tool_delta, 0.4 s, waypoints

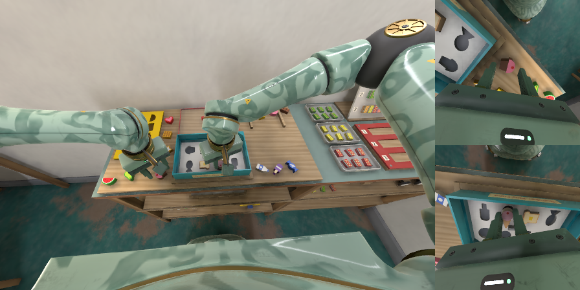R 10 434 220, 0 100 0, -92 0 -39, 23. L -193 435 195, 0 100 0, -82 0 -57, 47. Base. Camera 488, 0 83 56, 100 0 0

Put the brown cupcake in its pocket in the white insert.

R500501509500500500495 L499500518500500500500 B500500500
